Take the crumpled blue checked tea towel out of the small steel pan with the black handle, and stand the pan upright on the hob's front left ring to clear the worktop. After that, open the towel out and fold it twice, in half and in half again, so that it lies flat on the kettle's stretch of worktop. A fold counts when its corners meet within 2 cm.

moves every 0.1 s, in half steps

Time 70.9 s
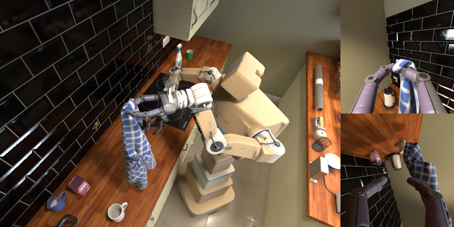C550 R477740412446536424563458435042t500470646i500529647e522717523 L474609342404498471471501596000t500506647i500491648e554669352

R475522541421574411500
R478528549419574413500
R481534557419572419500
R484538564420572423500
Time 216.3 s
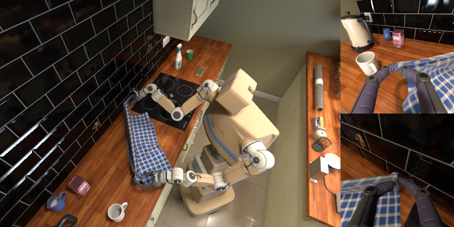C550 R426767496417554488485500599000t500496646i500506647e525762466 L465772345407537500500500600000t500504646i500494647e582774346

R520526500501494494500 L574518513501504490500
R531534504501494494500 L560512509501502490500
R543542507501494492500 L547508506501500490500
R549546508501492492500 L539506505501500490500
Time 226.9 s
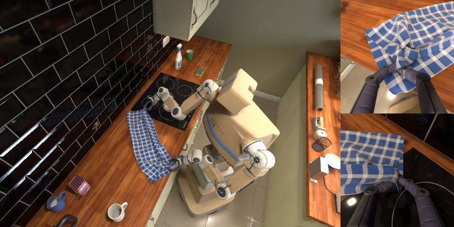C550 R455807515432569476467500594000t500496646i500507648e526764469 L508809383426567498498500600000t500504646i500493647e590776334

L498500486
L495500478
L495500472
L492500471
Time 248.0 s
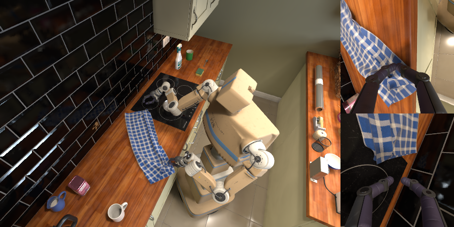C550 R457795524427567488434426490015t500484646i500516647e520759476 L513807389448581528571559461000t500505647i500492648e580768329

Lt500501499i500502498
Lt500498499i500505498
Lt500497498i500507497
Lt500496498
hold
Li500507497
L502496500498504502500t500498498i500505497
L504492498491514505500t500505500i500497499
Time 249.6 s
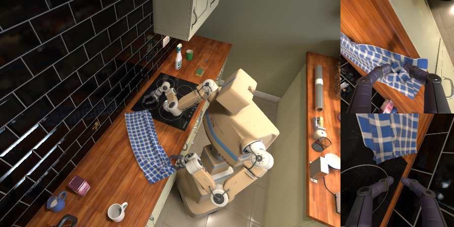C550 R457795524427567488434426490015t500484646i500516647e520759476 L513802388447580528537551423025t500521646i500479647e575759322

L499492492479530513500
L497494492479530511500
L495496491479530511500
L493498491481530512500
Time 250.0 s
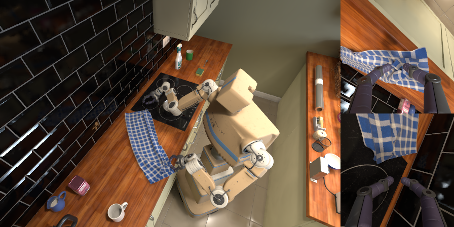C550 R457795524427567488434426490015t500484646i500516647e520759476 L512801386447580528514541410024t500521646i500480647e574757320

L493498491481532512500
L493498491479532513500
L493500491479530513500
L493500491481530512500
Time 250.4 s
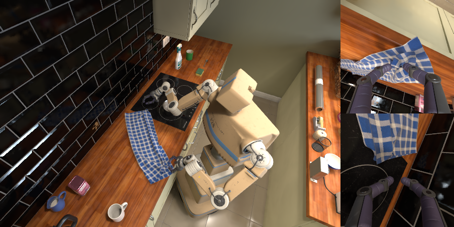C550 R457795524427567488434426490015t500484646i500516647e520759476 L509802385446579529490528404024t500521646i500480647e574755317

L491500491481530510500
L491500489479530511500
L493502491479532513500
L495502493479532513500
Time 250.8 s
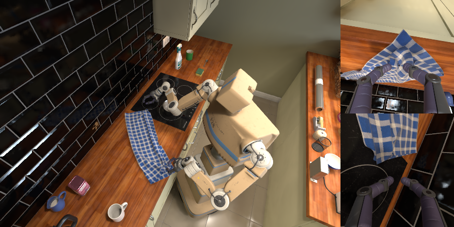C550 R457795524427567488434426490015t500484646i500516647e520759476 L507803383446579529467512406024t500521646i500480647e573752315

L495506493483526510500
L495510493487520508500
L497516494493512505500
L500524496
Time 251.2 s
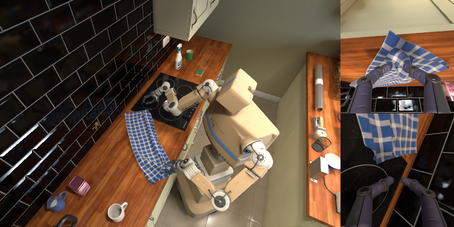C550 R457795524427567488434426490015t500484646i500516647e520759476 L505805382446579530452501412024t500521646i500480647e574752314

L502522498
hold
L504500500
hold
hold
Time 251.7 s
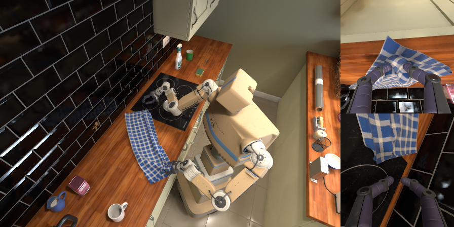C550 R457795524427567488434426490015t500484646i500516647e520759476 L505808382446579530452501412024t500521646i500480647e575753314

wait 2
L504500498
L504502498
L502504500
hold
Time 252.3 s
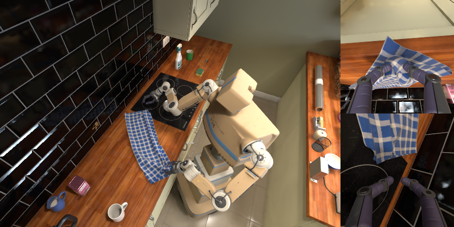C550 R457795524427567488434426490015t500484646i500516647e520759476 L505809382446579530452501412023t500520646i500480647e575753314

hold
hold
Lt500496500i500505500
hold
Lt500496500i500505500
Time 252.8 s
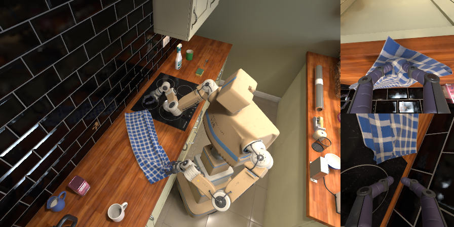C550 R457795524427567488434426490015t500484646i500516647e520759476 L505809382446579530452500412018t500518646i500483647e575753314

L504502498t500496500i500506500
Lt500496500i500506500
Lt500495500i500506500
L504502500t500495500i500506499
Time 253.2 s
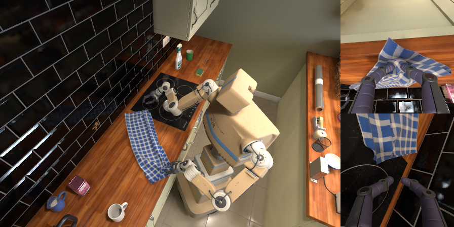C550 R457795524427567488434426490015t500484646i500516647e520759476 L505809382446579530452501412010t500514646i500487647e575753314

Lt500495500i500506499
Lt500495500i500506500
L504500500t500494500i500506500
Lt500494500i500506500
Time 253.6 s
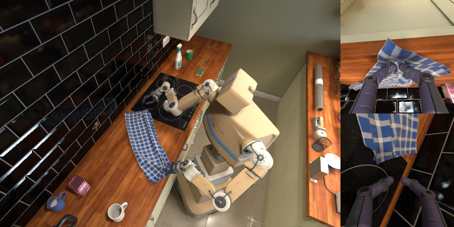C550 R457795524427567488434426490015t500484646i500516647e520759476 L505809381446579530453500412001t500510647i500492648e575753314

L504502500t500493499i500507499
Lt500498499i500508499
Lt500488495i500517492
L504502500t500478489i500530482
Lt500470483i500538472
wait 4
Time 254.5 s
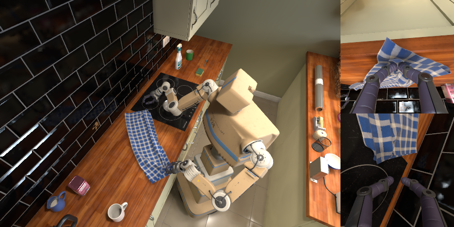C550 R457795524427567488434426490015t500484646i500516647e520759476 L505809381446579530453500412000t500509647i500494648e575753314

L506490499
L508480501
L508472501t500474485i500536476
L508472501t500475486i500534477
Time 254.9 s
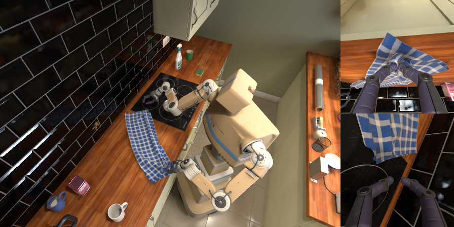C550 R457795524427567488434426490015t500484646i500516647e520759476 L506805382446579530452501412000t500509647i500494648e574752314

L506480499t500474485i500535476
hold
Lt500473485i500536475
Lt500473484
L506496499t500472484i500538474
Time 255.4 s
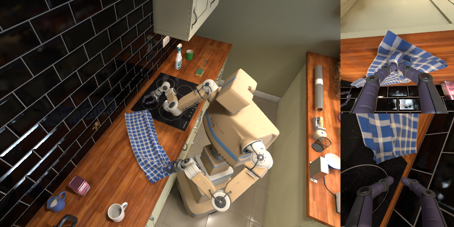C550 R457795524427567488434426490015t500484646i500516647e520759476 L507804382446579530452501412000t500509647i500494648e574751314

L514486498t500472483i500538473
L524476499
L532474498
L534482500
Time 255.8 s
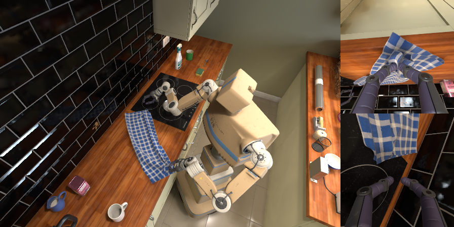C550 R457795524427567488434426490015t500484646i500516647e520759476 L511800382446579530453500412000t500509647i500494648e574750312

L534498500
L532514500
L524524499
L518528500
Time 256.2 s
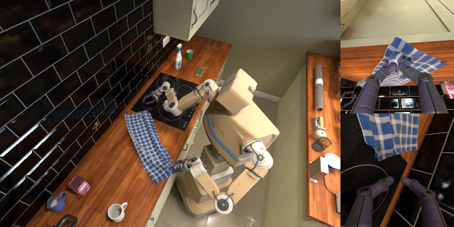C550 R457795524427567488434426490015t500484646i500516647e520759476 L517803382446579530453501412000t500509647i500494648e577752311

L510528499
L508526499
hold
L504504498
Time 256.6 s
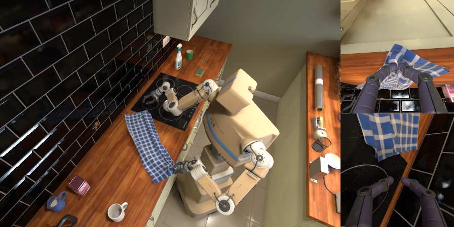C550 R457795524427567488434426490015t500484646i500516647e520759476 L518808382446579530452501412000t500509647i500494648e580756311

hold
hold
hold
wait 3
L498474500
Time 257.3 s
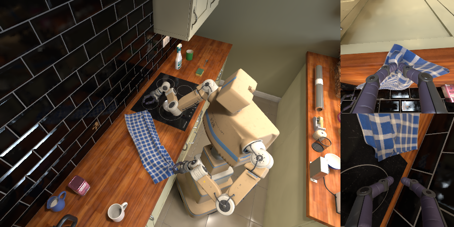C550 R457795524427567488434426490015t500484646i500516647e520759476 L517808382446579530452501412000t500509647i500494648e580756311

L494452503
L490438503
L490436503
L486434502e458446505
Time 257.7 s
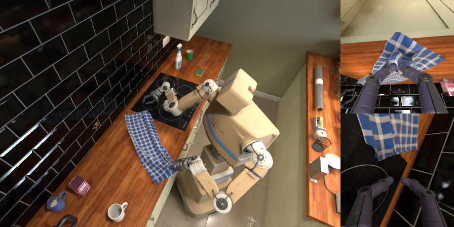C550 R457795524427567488434426490015t500484646i500516647e520759476 L515797382446579530453501412000t500509647i500494648e574749312

L482436502e458432499
L476436499e460418499
L471436497e466414498
L466434498e470416504
